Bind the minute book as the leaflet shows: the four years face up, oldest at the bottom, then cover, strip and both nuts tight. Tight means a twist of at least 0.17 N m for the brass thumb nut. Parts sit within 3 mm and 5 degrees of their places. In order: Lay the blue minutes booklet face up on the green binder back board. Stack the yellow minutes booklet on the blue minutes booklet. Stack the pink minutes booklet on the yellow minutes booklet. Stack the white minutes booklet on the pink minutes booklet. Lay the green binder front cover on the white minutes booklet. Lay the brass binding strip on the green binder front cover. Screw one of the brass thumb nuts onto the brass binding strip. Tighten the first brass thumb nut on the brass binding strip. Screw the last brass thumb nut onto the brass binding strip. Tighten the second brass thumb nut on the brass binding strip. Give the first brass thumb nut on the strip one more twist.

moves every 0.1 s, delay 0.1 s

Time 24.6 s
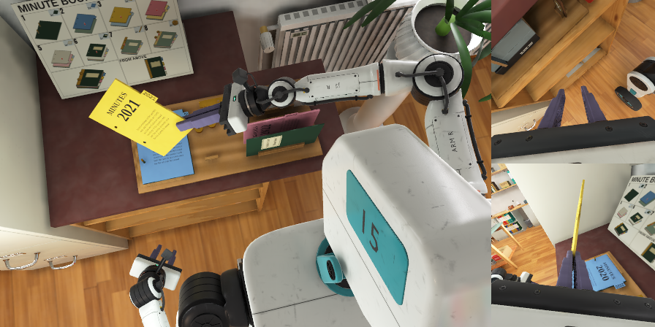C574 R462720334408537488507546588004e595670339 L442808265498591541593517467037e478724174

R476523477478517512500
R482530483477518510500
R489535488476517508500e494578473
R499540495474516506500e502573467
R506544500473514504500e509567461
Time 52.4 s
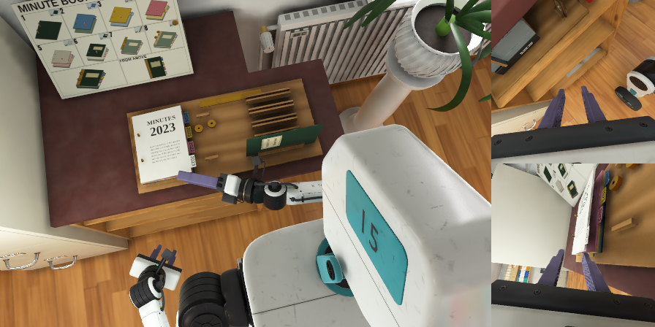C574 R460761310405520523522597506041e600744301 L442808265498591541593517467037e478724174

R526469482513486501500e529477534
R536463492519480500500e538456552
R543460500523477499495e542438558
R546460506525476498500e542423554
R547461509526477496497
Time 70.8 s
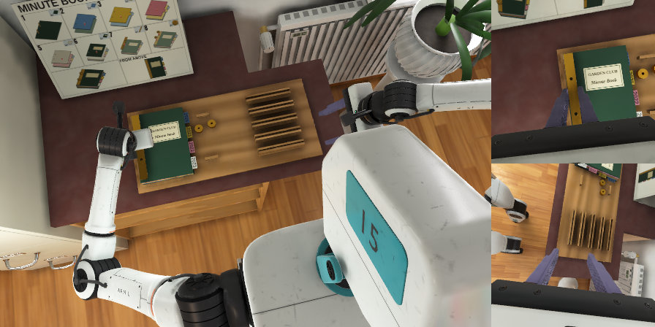C574 R556735340466593513479479595065e645638316 L426766340493595530598501522021e423720247

L500505500
L500504500
L500503500
hold
hold
L500501500500500500515
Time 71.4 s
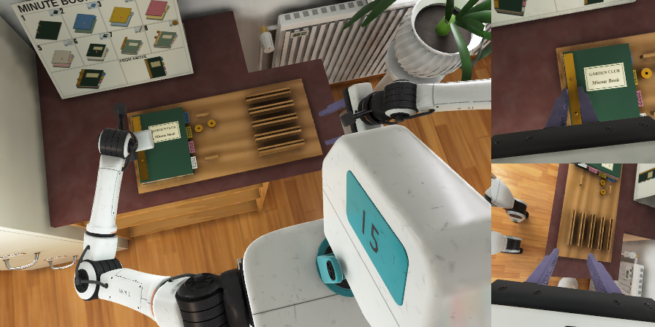C574 R556735340466593513479479595065e645638316 L426769340493595530598501522021e423721246

hold
hold
hold
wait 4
L501497500500498499500
L502492500500494498500
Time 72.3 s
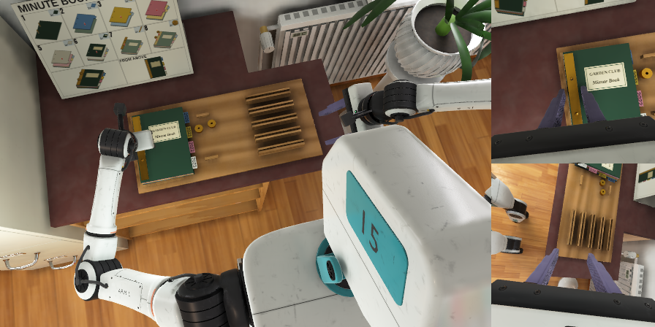C574 R556735340466593513479479595065e645638316 L426769340493595530598500522036e423721246

L507487503499488496500
L516485506498483494500
L530489510495478493500
L542494514492474492500e519503545
L550497517490472492500e517492550
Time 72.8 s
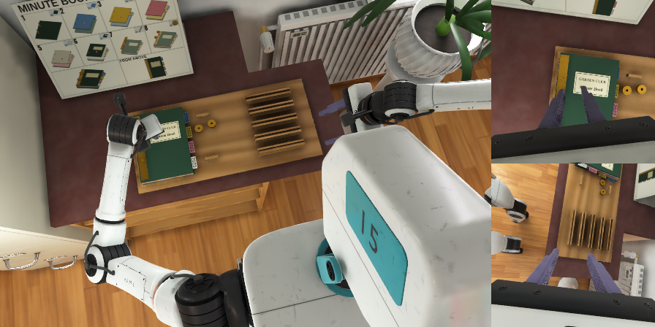C574 R556735339466593513479479595065e645638316 L436763343495597523586493550036e427723255

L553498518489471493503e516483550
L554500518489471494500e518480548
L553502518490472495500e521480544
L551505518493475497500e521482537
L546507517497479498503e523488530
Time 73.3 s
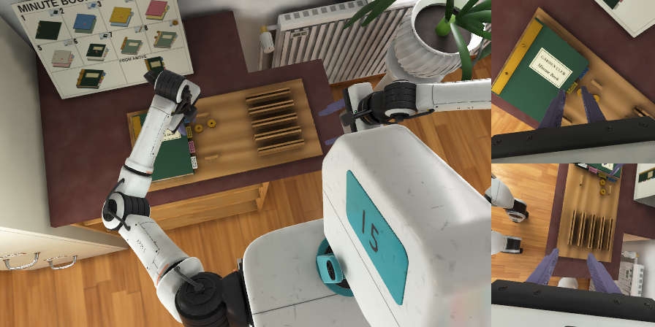C574 R556735340466593513479479595065e645638316 L464763353499600502548499588039e437715282

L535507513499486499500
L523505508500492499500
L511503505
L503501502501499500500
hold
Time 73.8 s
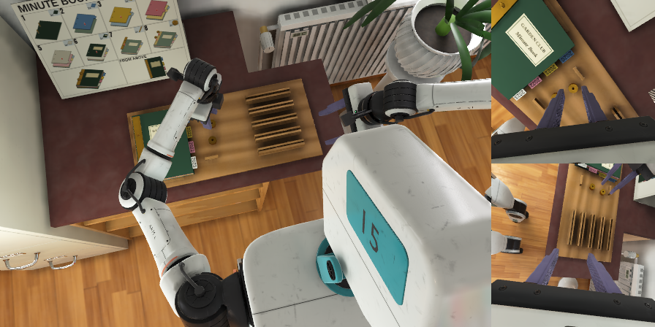C574 R556735340466593513479479595065e645638316 L478766359500600500530500595039e447713292

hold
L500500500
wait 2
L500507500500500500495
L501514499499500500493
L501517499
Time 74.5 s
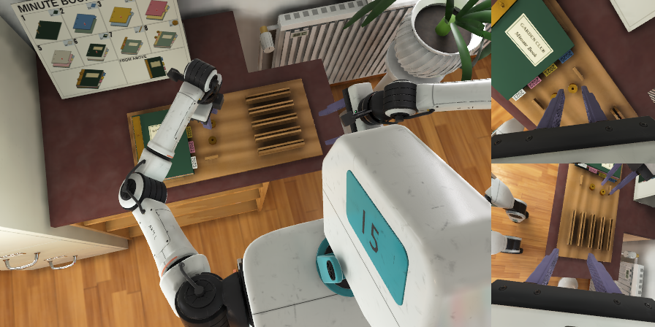C574 R556735340466593513479479595065e645638316 L478768359500600500530500595039e447714291

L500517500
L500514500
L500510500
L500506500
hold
